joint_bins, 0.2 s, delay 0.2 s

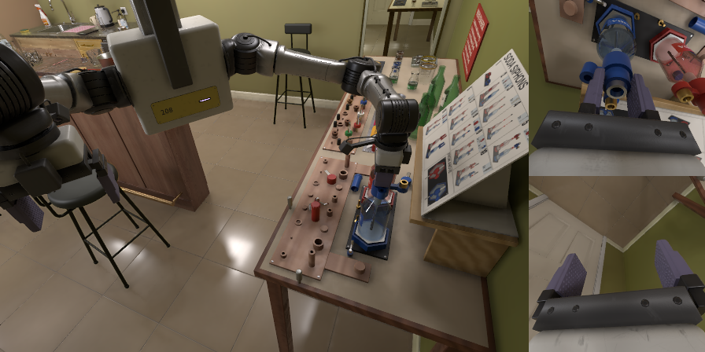R joints 121 39 -105 83 -67 97 -138, 567 -253 485, 0 0 -100, 0 100 0, 94. L joints 70 52 -65 89 77 -99 81, 568 361 249, 0 0 -100, -74 67 0, 33. Torso joints 455. Base. Camera 957 -108 751, -71 27 -65, 43 89 -10

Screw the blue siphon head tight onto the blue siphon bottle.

128 128 128 128 128 128 128 255 129 128 127 127 130 129 44 79 128 128 128 128
